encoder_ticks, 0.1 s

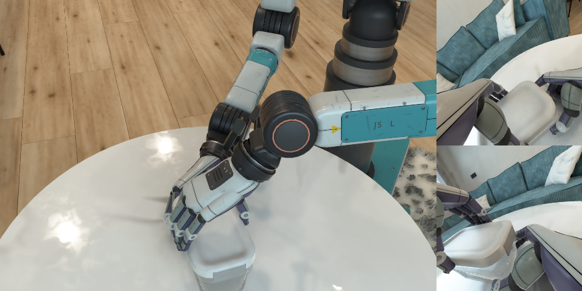R joints 5 2 -7 91 -10 -15 85, 556 -116 478, 63 62 -47, 70 -71 -1, 68, tips 16 3 123, 25 89 122, 5 83 122, -8 29 65, -17 31 57. L joints 69 17 -80 78 48 -47 18, 592 -82 544, 0 0 -100, -67 74 0, 93, tips 16 10 122, 21 -99 120, 3 -97 123, -13 -95 119, -28 -93 102. Torso joints 170. Camera 996 154 1097, -68 -37 -64, -48 88 0
2100,2069,1967,3081,1929,1880,3010,68,16,3,123,25,89,122,5,83,122,-8,29,65,-17,31,57,2837,2236,1139,2933,2589,1513,2248,93,16,10,122,21,-99,120,3,-97,123,-13,-95,119,-28,-93,102,170

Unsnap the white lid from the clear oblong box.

2102,2069,1968,3076,1929,1883,3010,53,17,44,114,21,63,121,6,67,119,-8,29,63,-17,31,58,2843,2238,1144,2942,2595,1503,2248,78,15,-31,122,20,-80,123,4,-84,123,-12,-88,120,-28,-93,102,170
